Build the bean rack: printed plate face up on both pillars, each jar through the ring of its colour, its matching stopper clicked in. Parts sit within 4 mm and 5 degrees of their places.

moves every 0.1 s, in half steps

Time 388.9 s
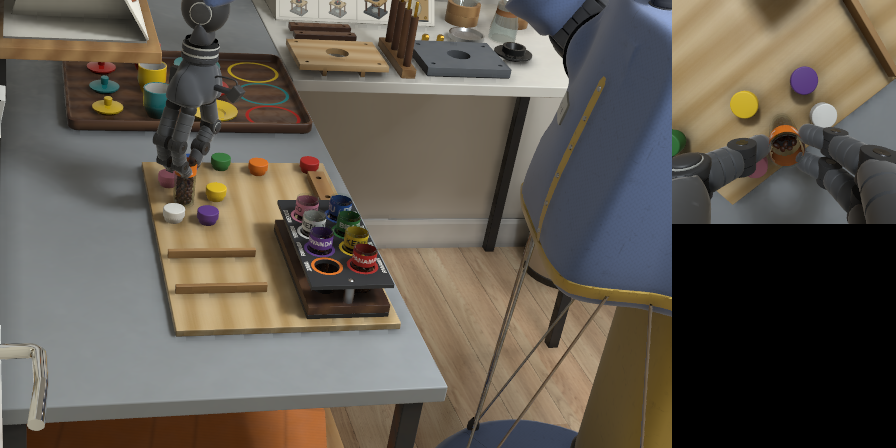C529 R467710673497600494453493412025t500475676i515524677m485523677e521591770

R504494498m500490497
R505482496
R510466490
R527454473
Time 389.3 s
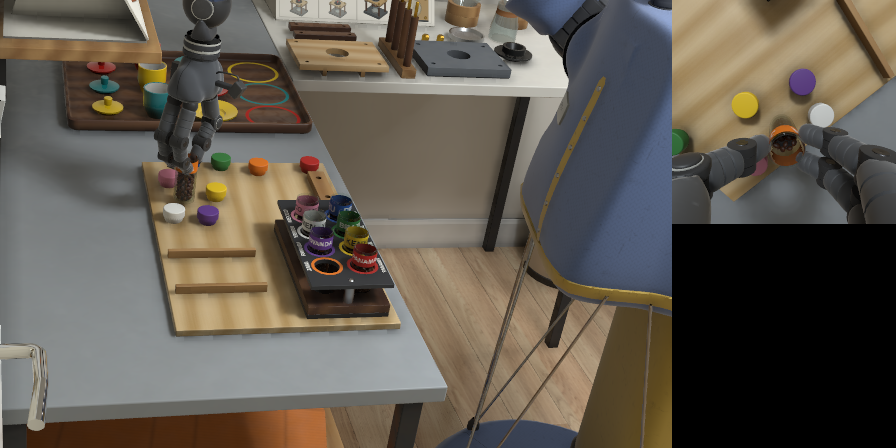C529 R468707672496600494453493412025t500475676i515524678m485523678e522589770

R548452453
R565450436e511470464
R573448429
R576450429
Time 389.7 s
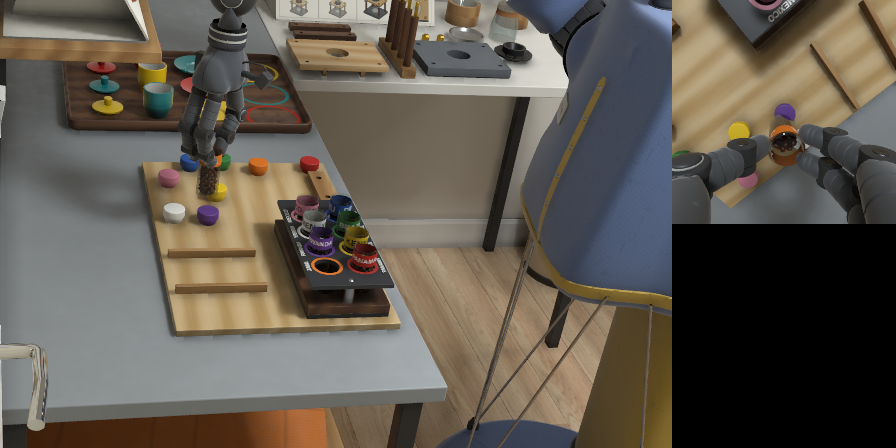C529 R480697660496600494453493412025t500475676i515524678m485523678e525583763

R576452429
R578454425e510474451
R576458424e512474445
R579462424e511478444
